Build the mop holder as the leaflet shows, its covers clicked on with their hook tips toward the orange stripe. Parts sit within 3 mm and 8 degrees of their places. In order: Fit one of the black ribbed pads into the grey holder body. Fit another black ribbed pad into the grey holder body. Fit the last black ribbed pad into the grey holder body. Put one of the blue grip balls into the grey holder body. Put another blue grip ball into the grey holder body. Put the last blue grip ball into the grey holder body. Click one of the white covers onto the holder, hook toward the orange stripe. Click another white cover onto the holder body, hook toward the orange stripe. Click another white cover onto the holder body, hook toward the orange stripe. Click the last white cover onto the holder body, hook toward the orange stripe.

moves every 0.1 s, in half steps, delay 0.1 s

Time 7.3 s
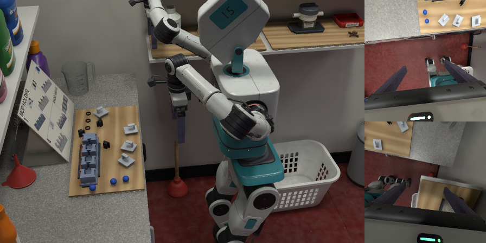C538 R456760741500600500482500598128e476711671 L488761575500600500482500598128e534707516

hold
B501500504
B503500515
B505500530
R498500496 B507500544
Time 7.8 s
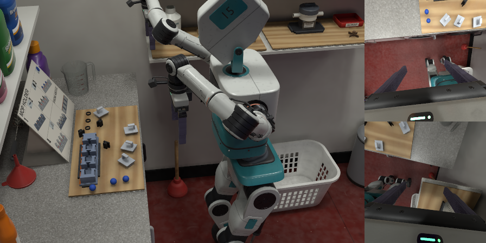C538 R452760738500600500479500598128e474711669 L489761573500600500479500598128e535707516

B509501556
R498500498 L502500498 B511501564
B512501569
B513500571
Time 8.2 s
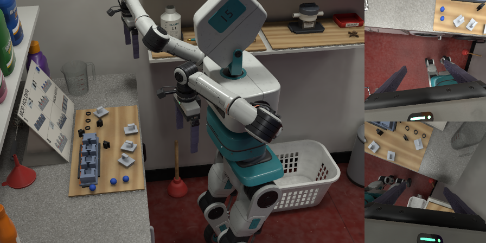C538 R431760715500600500462500592128e466712653 L497761560500600500462500592128e551707512

B512500569
L500500500 B511501564
B509501556
B507501545
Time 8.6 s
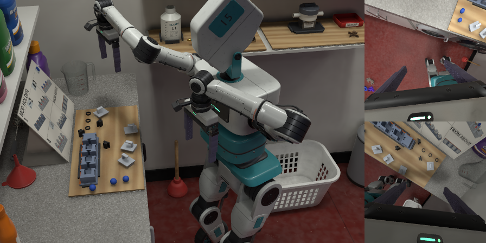C538 R412760685500600500444500583128e459712632 L509761547500600500444500583128e572707511

B505500532
B503500517
R500500504 L496500502
hold
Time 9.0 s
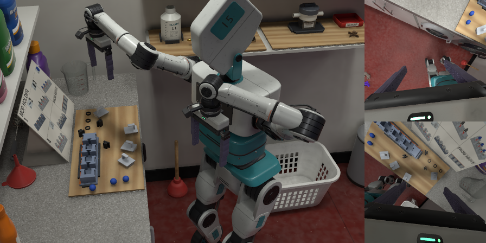C538 R406760672500600500437500578128e457712621 L514761542500600500437500578128e582707513

hold
L502500500
hold
hold
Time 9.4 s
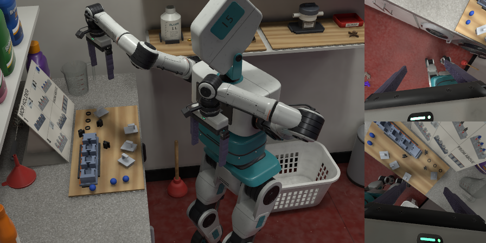C538 R407760673500600500437500578128e457712621 L514761543500600500437500578128e582707513

hold
B496500503
B483500513
B468499525
B460499531
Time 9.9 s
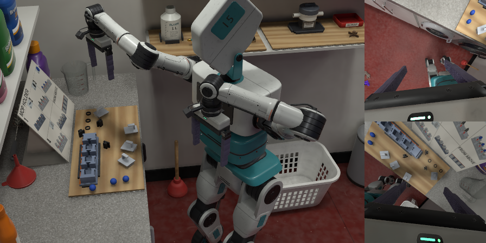C538 R407761673500600500437500577128e460712621 L515761543500600500437500577128e586707515

R506496502 B461499530
B472500521
B489500510
R494504498 B500500509
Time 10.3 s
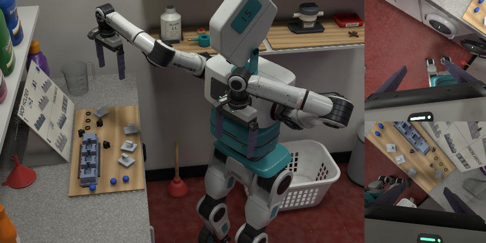C538 R418760671500600500430500571128e473712624 L538761552499600500430500571128e607707529

B503499519
B501500533
R504498500 B500500545
R502498498 L504500500 B500500556
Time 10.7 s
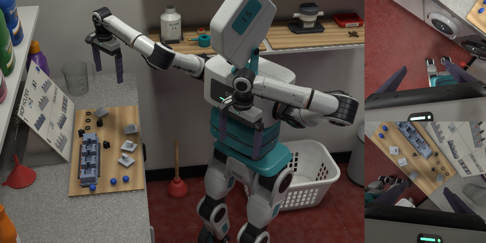C538 R415761664500600500427500568128e474712619 L540761551500600500427500568128e614707532

B500500564
R500500498 B500500570
L502500500 B499500573
B499500574
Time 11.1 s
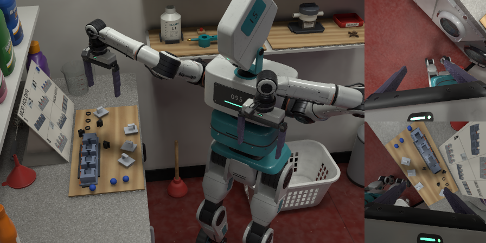C538 R414760633500600500414500551128e480712602 L560761548500600500414500552128e634707543

R500500500 B500500572
B500500568
L500500500 B500500562
B500500553
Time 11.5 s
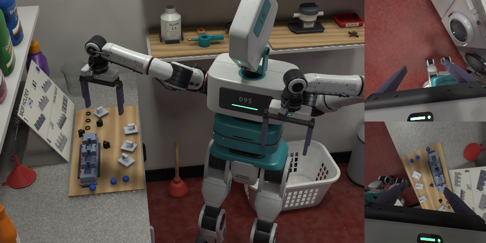C538 R419760601500600500405500531128e491712585 L581761550500600500405500532128e654707561

B500500542
R498500502 L498500500 B500500529
B500500516
R498500504 L496500500
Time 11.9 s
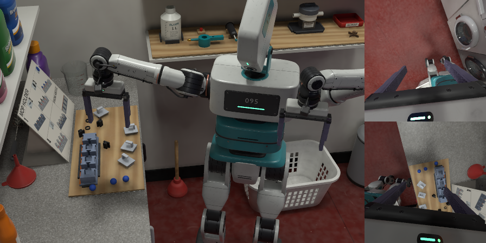C538 R426760582500600500402500518128e499712576 L593761553500600500402500519128e664707574

hold
hold
hold
R500500498
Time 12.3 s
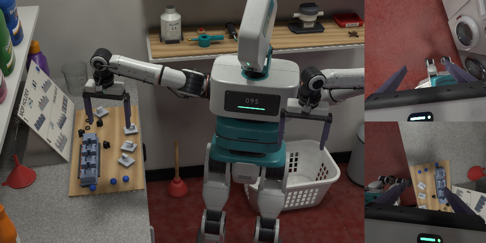C538 R426760581500600500402500518128e499712575 L593761553500600500402500518128e664707575

hold
hold
hold
R494508516500494500500
R486518534500486500460
